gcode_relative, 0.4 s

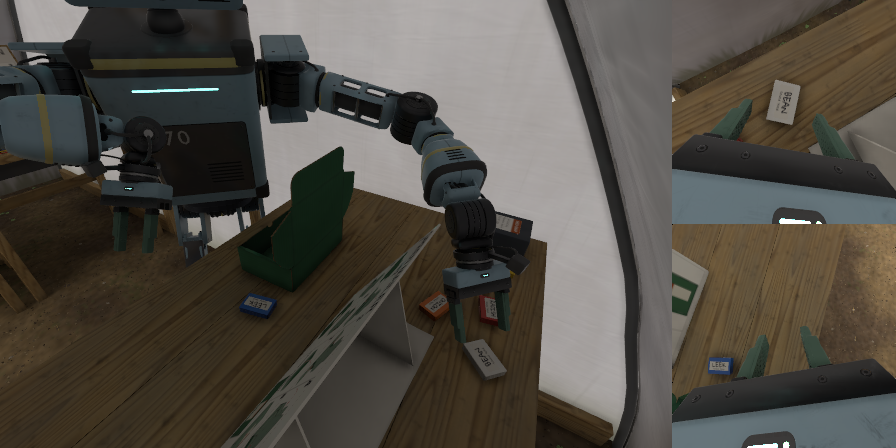R 368 -100 175, 53 -20 -82, -34 -94 0, 45. L 627 517 63, 53 2 -85, 3 -100 -1, 85. Base. Camera 915 154 544, -80 21 -56, 25 97 1

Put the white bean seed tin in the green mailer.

T2 G91 G1 X22.4 Y0.9 Z-34.0 A0.0 B0.0 C-0.5 S85.0
